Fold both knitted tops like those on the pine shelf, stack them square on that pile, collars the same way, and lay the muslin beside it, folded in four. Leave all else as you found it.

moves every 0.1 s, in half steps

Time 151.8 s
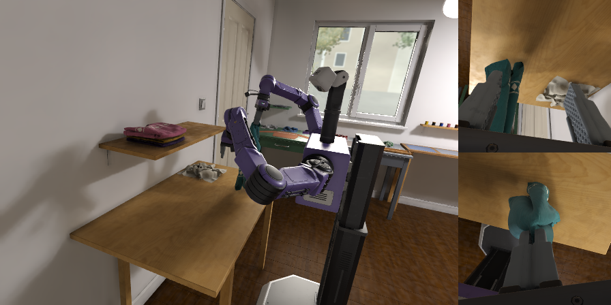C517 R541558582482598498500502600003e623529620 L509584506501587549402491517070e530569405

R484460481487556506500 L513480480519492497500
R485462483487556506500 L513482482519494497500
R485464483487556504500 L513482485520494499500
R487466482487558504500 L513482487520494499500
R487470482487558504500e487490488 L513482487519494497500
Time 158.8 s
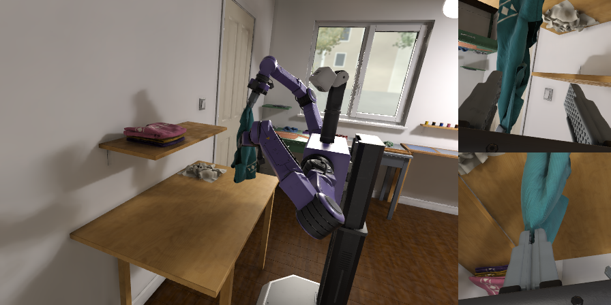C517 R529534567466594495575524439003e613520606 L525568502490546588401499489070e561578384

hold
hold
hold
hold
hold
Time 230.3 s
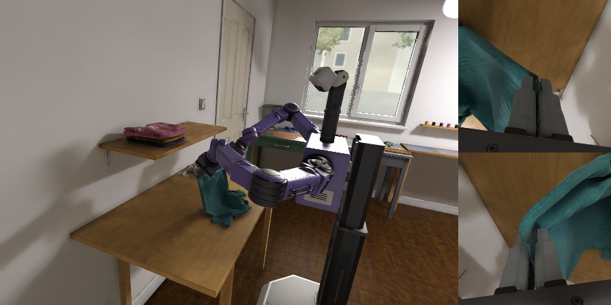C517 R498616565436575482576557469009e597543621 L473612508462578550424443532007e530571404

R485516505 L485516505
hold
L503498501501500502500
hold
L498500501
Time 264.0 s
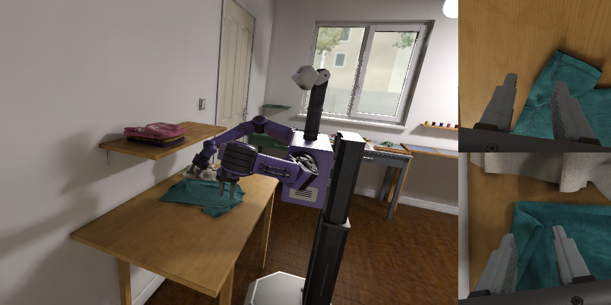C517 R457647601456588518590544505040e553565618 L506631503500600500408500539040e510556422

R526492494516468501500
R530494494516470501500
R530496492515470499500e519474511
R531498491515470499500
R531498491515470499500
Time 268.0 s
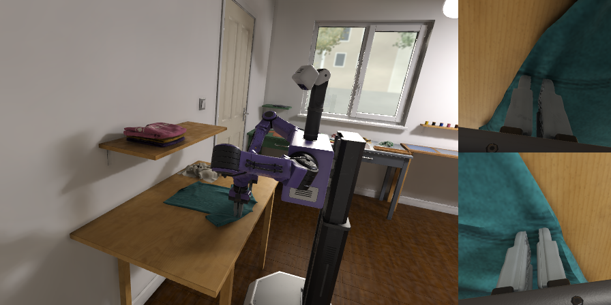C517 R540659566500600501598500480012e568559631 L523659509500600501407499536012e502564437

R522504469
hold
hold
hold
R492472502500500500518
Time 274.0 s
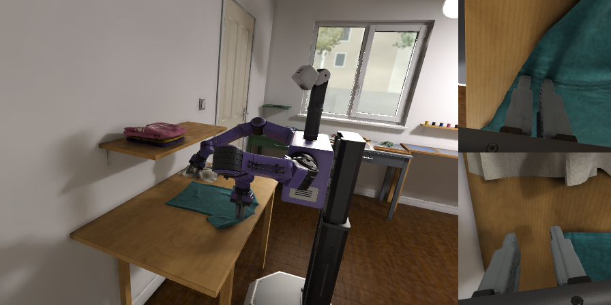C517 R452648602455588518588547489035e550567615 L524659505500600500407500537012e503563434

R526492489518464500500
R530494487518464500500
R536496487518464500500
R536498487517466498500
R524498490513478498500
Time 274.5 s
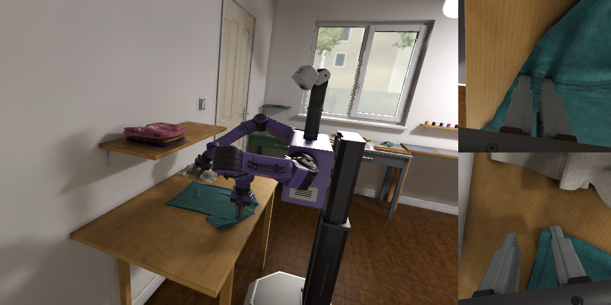C517 R459647599450585517586546521035e555562620 L524659505500600500407500537012e503563434

R511500495
hold
hold
hold
R500500500500500500497 L498466501500512500508e508488489
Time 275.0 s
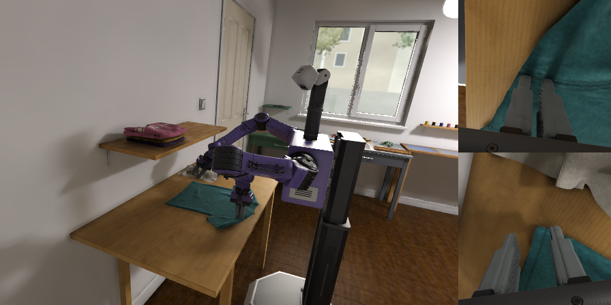C517 R461647598450585517586545526035e555561620 L524658505500600500407500537012e503563434

R500500500500498500500 L496432506500522500510e514472484
R499500498504490498500 L495426516501530502500
R499500498510482497500 L497450526499534503500
R498502496515476495500 L500472536499536503500
R496502497515474495500 L501480547500536504504
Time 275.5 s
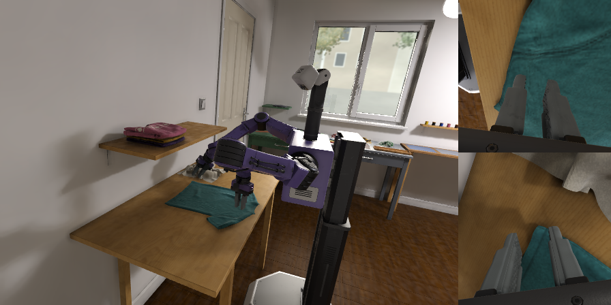C517 R460647598450585517583541538032e555560619 L524646510498600500419499559026e504558435

R496502496515474495500 L504482554500534504500
R495500494516474496500 L508484561500534504500e487496564
R496500491516476496500 L510486569500534504500e487500569
R496502491515476495500 L511488575501536506504e489506577
R494502492515474495500 L511490580501536506500
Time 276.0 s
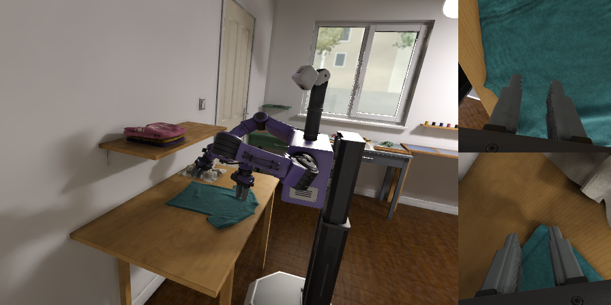C517 R459647596450585517575532559032e554559617 L525643525494600501439496579030e501556450

R495502494515474495500 L513492580500534504500
R495502494515474495500 L514494582502534504500
R497502495515474495500 L513494580502534504504e503512572
R497502495515474495500 L513496579503536505500e504516567
R498502496513476496500 L509498576501534506500e506520566
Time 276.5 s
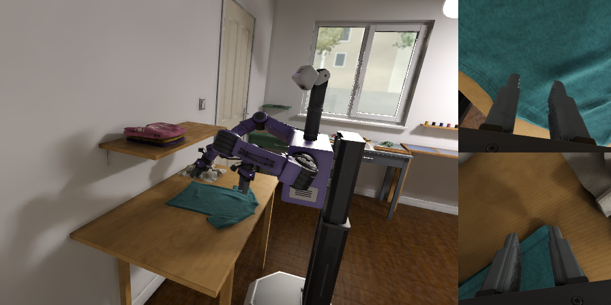C517 R458648595450585517561521576032e552559615 L529642544491600503463494593034e501558468

R499502498512478496500 L511500575501534506500
R500502500509482496500 L509502572499534507500
R500504500509484496500 L511504571499532507500
R500504500509484496500 L511506571497532508500e519522564
R500504500509484496500 L509508572496532506500
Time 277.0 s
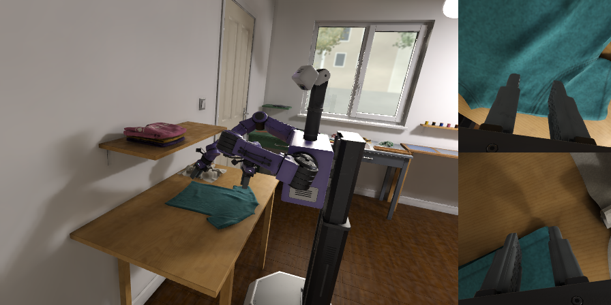C517 R458649595451585517550512586032e552559614 L531643560487599503489495599034e505562484

R500504500509484496500 L510512573496532506500
R500504500509486496500 L510512573499532507500
R500504500509486496500 L513516574499532507500e530530559
R502504499509486496500 L511516575499532507500e531538558
R502504499507484496500 L511520575497532508500
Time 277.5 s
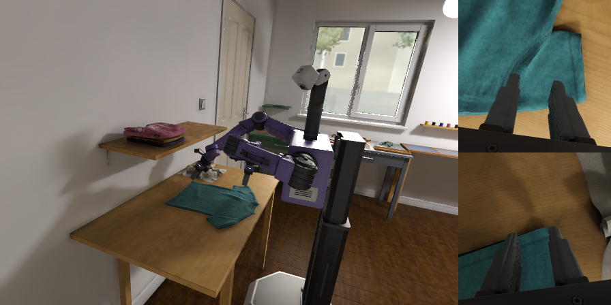C517 R458650595452586517540504592032e551559613 L534646577484599504515498599034e512569499

R500506500506484495500 L511522575497532508500
R500506500506486495500 L510522573499532507500
R500504500505490497500 L507514550500522504500
hold
hold
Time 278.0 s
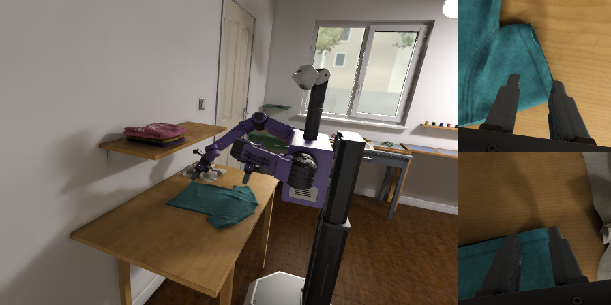C517 R458651595452586516532500595032e551559613 L536649589481598506532501595034e520575509

L497500499
hold
R500502500 L500504500
R500512500 L500518500
R499524498 L500532500e502524504
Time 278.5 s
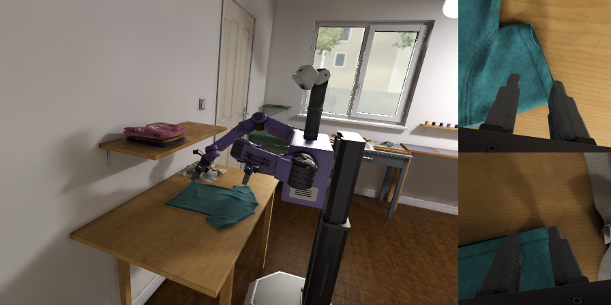C517 R458652595452586516532500595032e550559613 L536651589481598506532500595034e520575509

R499530498 L500540500
R497530499 L499540503
R497522499 L501530502
R499516498500500500495 L502522499500500500496
R500506496
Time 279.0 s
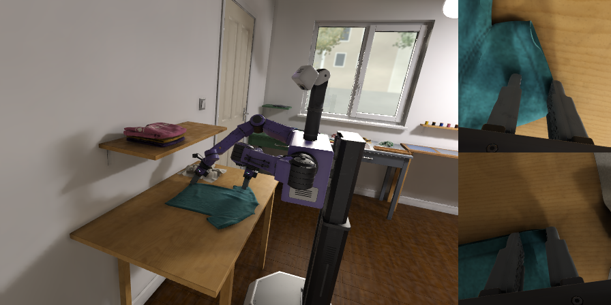C517 R458657595452586516532500595027e549563612 L536658589481598506532500595030e521580510

R500504496500500500497 L498506496500500500494
R499504494 L498504496
R497504495500500500495 L497504495500500500495
R496504493 L496504491
R496504493501500497496 L495504489500500500495
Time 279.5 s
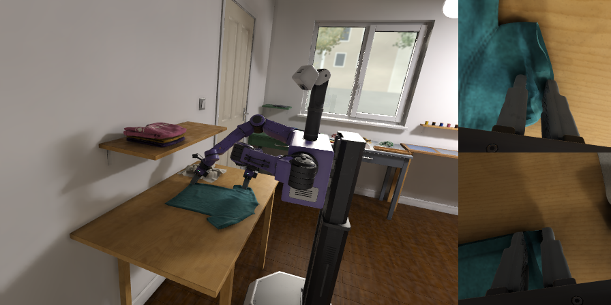C517 R458657593452586516532500595015e548563612 L536658588481598507532500595016e520579509

R496504491 L495504489
R498504492500500500496 L496504491500500500496
R498504492500500500500 L496504491
R499504494500500500497 L496506491498500501497
hold
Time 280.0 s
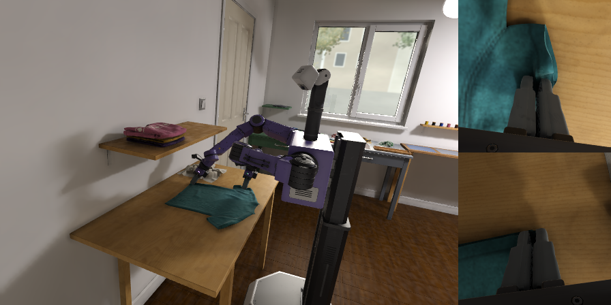C517 R457657592452586517532499595006e548563610 L535658586481598507532500595007e519579508

R498504496 L497504495498500501497
hold
L496506497500500500504
hold
R500504500499500498495 L497504499500500500495
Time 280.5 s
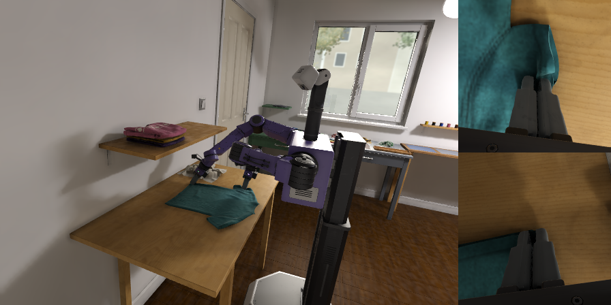C517 R457657591452586517532499595004e547564610 L535658586480598507532500595005e518578507

hold
hold
R500504500500500500500
hold
hold
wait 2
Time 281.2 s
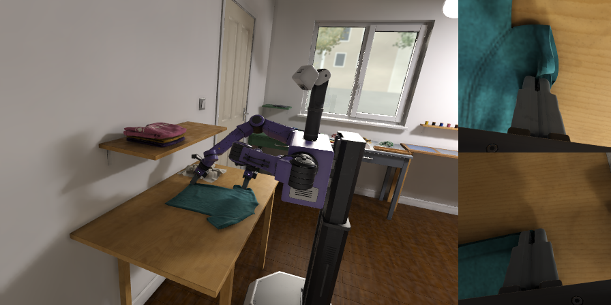C517 R457657591452586517532500595004e547564610 L535658586480598507532500595003e518578507

R498488496 L493474486512500496500e470490466
R499470494 L489444470523500493500e444474432
R496462488 L482422451530500489500e427462398
R496464482 L480422434532500488500e430466383
R494474479 L476432420532500488500e434478363
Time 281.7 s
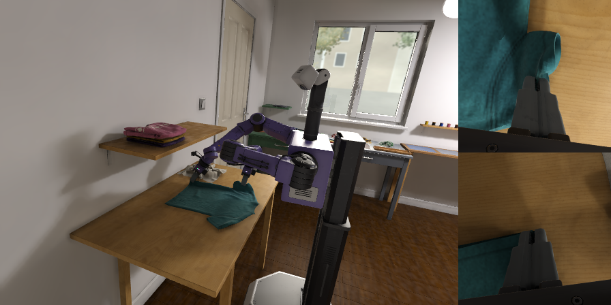C517 R456652590453587517532499595004e548561610 L532647578485596523531482593003e507573492

R491478478 L472444413530500489500e445490353
R492488479 L473464419524500490500
R494494483 L477480431521500492500
R496496487 L480490443517500494500
R496498487 L480498443517500494500e493524401
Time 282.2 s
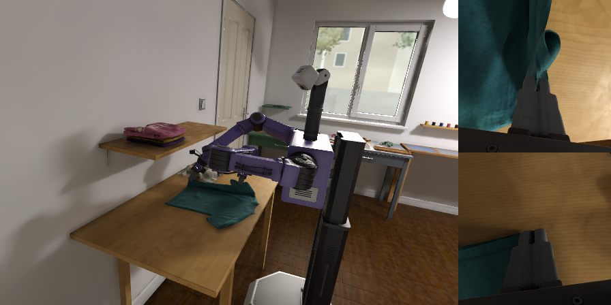C517 R455649585453587517532499595004e547559607 L526638562492590542529462588003e498573463

R496500482 L476506429521500492500e501538377
R493504477e497500490 L471516411527500491500e517552346
R492508475e488506481 L470530408530500489500e531560335
R493514477 L474544417532500488500
R496526484 L479560435534500487500
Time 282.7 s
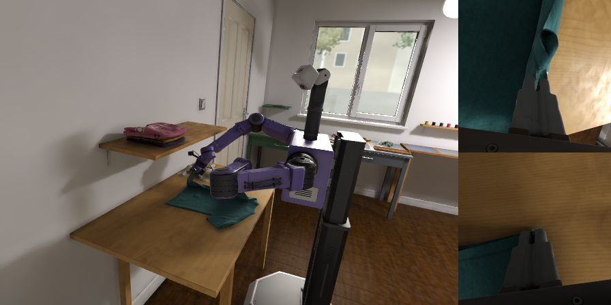C517 R453650580453587517532499595004e545561603 L520643543498580560526443578003e503584430

R496534493 L485566452535500489500
R498528496 L490550471525500492500
hold
hold
hold
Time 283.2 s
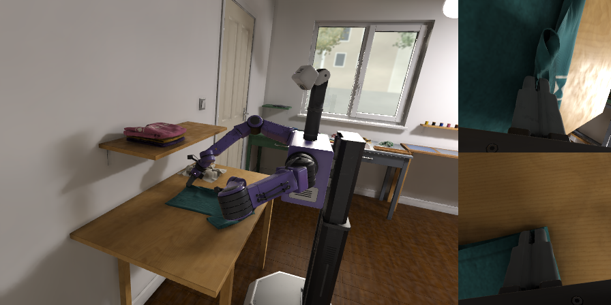C517 R453654579453587516532500595004e543563602 L518652537503569572522429567003e510591417

hold
hold
hold
R500502500500500500510 L500502500500500500510
R499504498500500500516 L501502497500500500517
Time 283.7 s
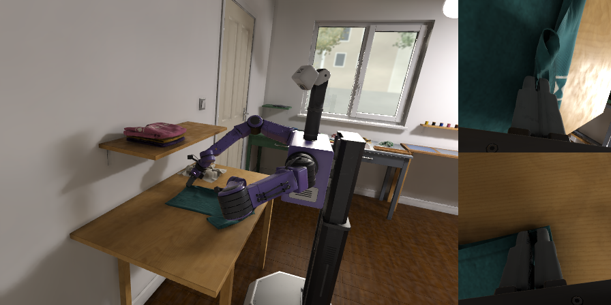C517 R453654579453587516532500595014e543563602 L518652537503569572522429567012e510591417

R498504496
R496502493 L499500494
R495500485 L495500485
R491500473 L492500475
R487500455 L487502460
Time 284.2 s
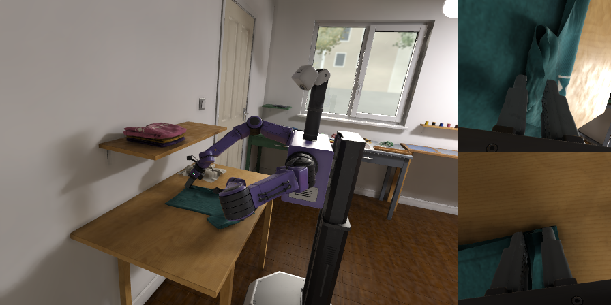C517 R452655577453587516532499595020e542565600 L517652534503569572522429567020e512590415

R482500446 L484500450
R482502442 L480502443
R486496449500500500510 L479496445499500503510e541486453
R491474460 L470470454493496508500
R501452470 L462442465485494514500
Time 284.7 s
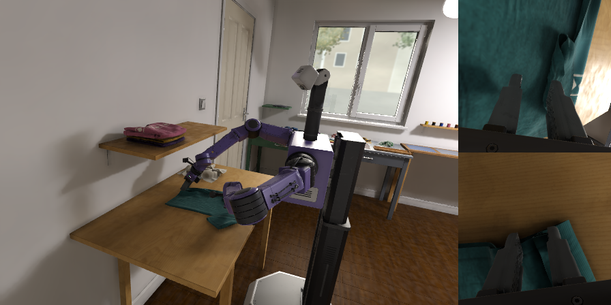C517 R448654565453587517532499595030e539567592 L513651522501570571523430568030e520586404

R517448480499500498500 L447442475480492519500
R536460487497500495500 L437464482477492521500
R557474489496500493500 L423484485477492521500
R574480487497500490503 L413492487477492521500
R592484487497500490500 L406494491477494521500
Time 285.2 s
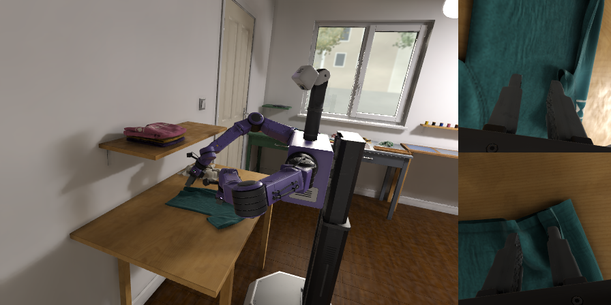C517 R457645561456588515532500595033e542557595 L497643518485580558528447580030e519580405

R602484485497500490500e532444529 L402494496477494521500e467490537
R609488481497500490500e533446526 L398494502478492522500
R605490481497500490500e530458525 L402496504480492519500
R573496486e518502540 L433496504487494513500
Re506542553 L468498503
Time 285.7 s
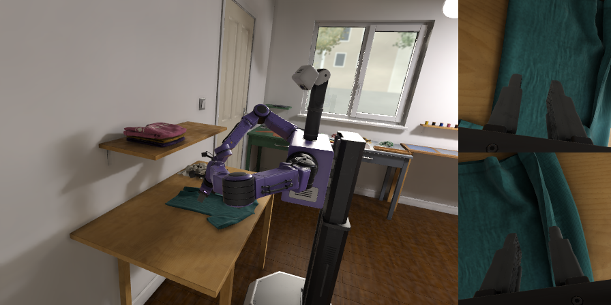C517 R479642557461591513532500595033e549548602 L476642518471585544530465588030e511578414

Re499570556 L494500501497500504500
Re497584553
Re502586548
Re502592539
R501500502e505590533
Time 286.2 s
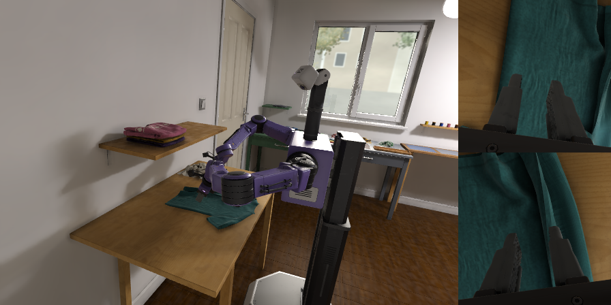C517 R480642557462592513532500595033e549566614 L475642518469585543531466589030e511578414

R521498496499500498500e509568527 L480500505496498504500
R553496485498500496500e513530522 L448500513488496513500
R576494469497500495500e507506510 L419502521483496515500
R581496455498500492500e499494498 L404506528480498514500
R576496437497500490500 L398512533481498512500
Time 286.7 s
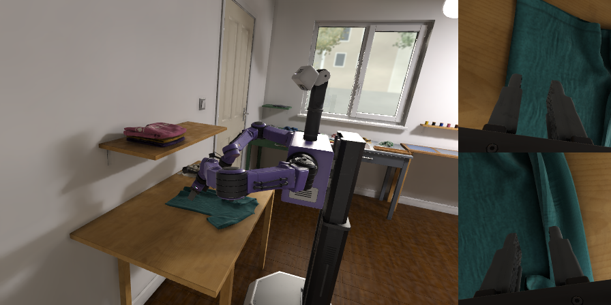C517 R492641553465593512532500595033e551574618 L463642521462586535531476592030e505576423

R570498420496500488500 L395522537480498510500
R561496407496500488500 L395524537482498509500e468508592
R552496398496500488500 L402526536481500512500e474514591
R542498396496500488500 L419522530483500511500e480516581
R529498401496500488500 L439518521481500512500e488510571
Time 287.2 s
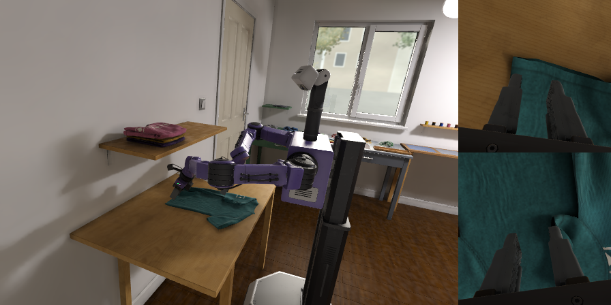C517 R505641532473596510532500595033e543573606 L440648529456587521532493595030e499578444

R516500407497500490500 L462510514487500509500
R504502413496500493500
R496508417
R491512415
R487518412499500498500
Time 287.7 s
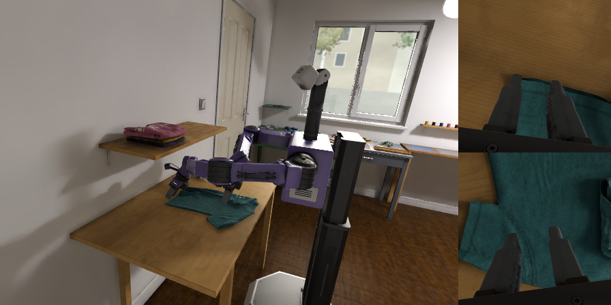C517 R506642512478597508532499595033e537576588 L436649531453587516532500595030e498579450

R483522412
R478526411497500499500 L500500500
R472528409497498499500
R476522429
R486512462
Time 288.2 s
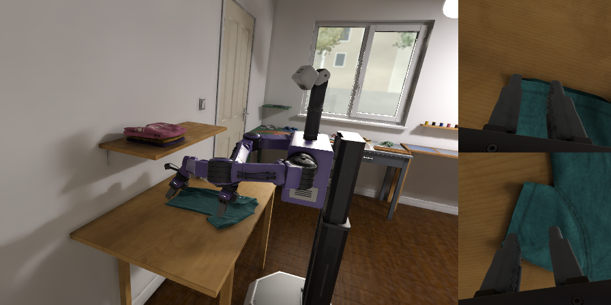C517 R501647493480598508532499595033e536581567 L436649531453587516532500595030e498579450

R495504489498500501500
hold
hold
R498500501
hold
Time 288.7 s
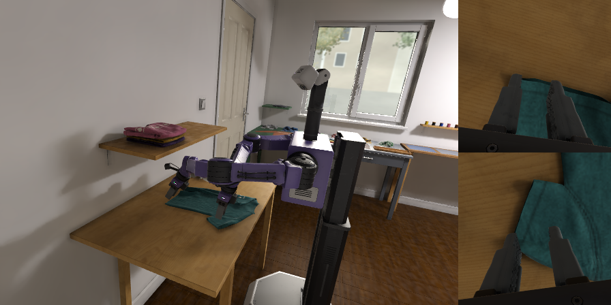C517 R500648490480598507532500595033e536581565 L436649531453587516532500595030e498579450

hold
R498500501 L499500498
hold
hold
L500500500
hold
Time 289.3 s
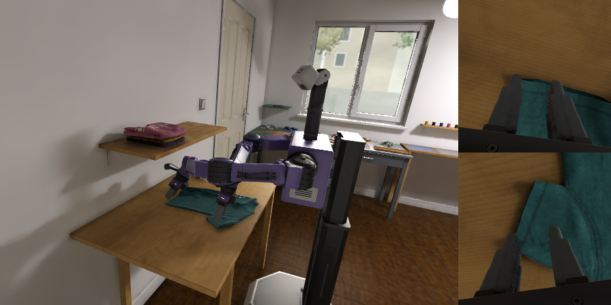C517 R500648490480598507532500595033e536581565 L435649531453587516532500595030e498579450

hold
R510486529499506498500 L500514500
R519474555496512496500 L501528497
R525466577495518494500 L503538496
R525468581495518494500 L502534499
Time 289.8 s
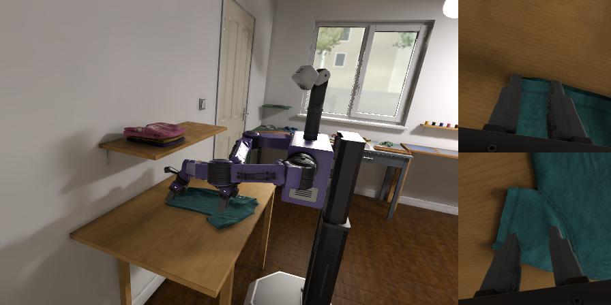C517 R503644500483598506539501592033e536580575 L436654531453587516532500595030e498580450

R527474581496518493500 L502526499
R527482576496520493500 L502518499500500500497
R528490578496524493500
R527496581496526493500 L501504502500500500496
R527500585496528493500 L502504504
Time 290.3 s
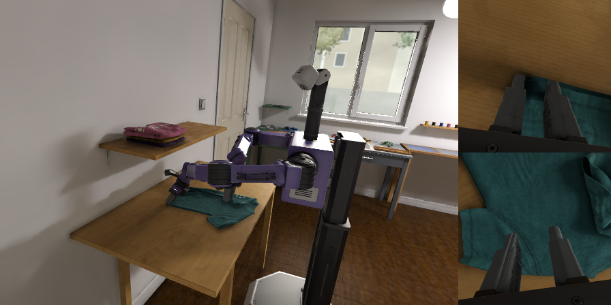C517 R509641518488599504554503584033e539579594 L436657531453586516532500595024e498582451

R527502585496530493500 L500504504500500500496
R528504587496530493500 L501504506
R528506587496530493500 L502504508499500498495e501506506
R527506585496530493500 L503504510e501506506
R527506581496530493497 L504504509500500500496e499504507
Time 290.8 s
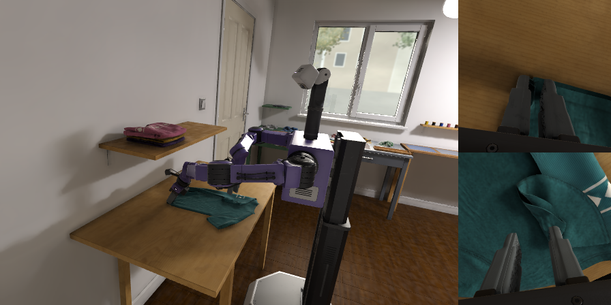C517 R516642537494600503572502569030e547580612 L436657532453587516532500595011e498582452

R526506574496530493500 L504504509e500504504
R523506569496528493500 L504504507500500500497e500502504
R519506560496528493500 Le500504504
R516508550496528493500 L502504504499500498495
R513506540497524495500 L502504504
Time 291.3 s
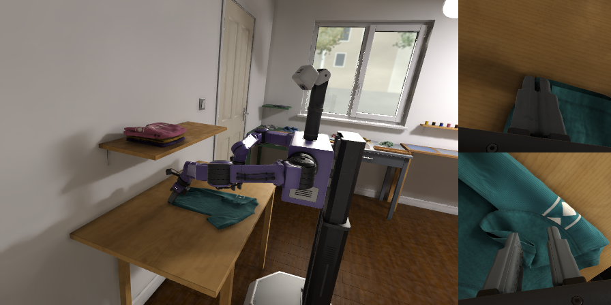C517 R521643551499600500586501551030e558583625 L437657533453587516532500595004e498582453

R509508531501520497500
L501504502500500500500
hold
R501500502
hold
